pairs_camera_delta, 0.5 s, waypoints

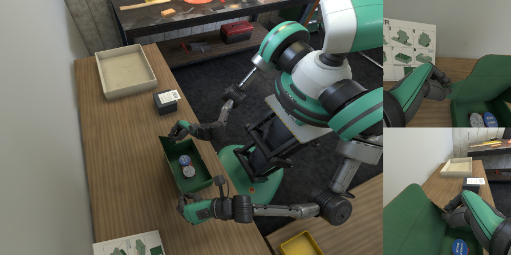R -86 48 790, -68 59 42, -37 -78 50, 0, tips 17 42 124, 21 56 127, 4 53 123, -12 48 120, -27 50 109. L -29 245 661, -40 -9 91, 83 -46 32, 0, tips 15 -39 124, 22 -50 126, 4 -51 125, -12 -52 121, -27 -49 110. Base. Camera 867, 3 -56 -83

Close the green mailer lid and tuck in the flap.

R: position x=+6 y=-11 z=+9 rotation rx=+0.6 ry=-7.6 rz=-12.2 thumb thumb_x=+0 thumb_y=-1 thumb_z=+0 index index_x=+0 index_y=+2 index_z=+0 middle middle_x=+0 middle_y=+2 middle_z=+0 ring ring_x=+0 ring_y=+2 ring_z=+0 little little_x=+0 little_y=+3 little_z=+0 | L: position x=-1 y=-3 z=+2 rotation rx=+0.2 ry=+0.1 rz=+0.2 grip=+1 thumb thumb_x=+3 thumb_y=-30 thumb_z=-14 index index_x=-4 index_y=+18 index_z=-9 middle middle_x=+1 middle_y=+7 middle_z=-4 ring ring_x=+1 ring_y=+5 ring_z=-2 little little_x=+0 little_y=+0 little_z=+0 | base forward=+0 left=+0 turn_left=+0.0
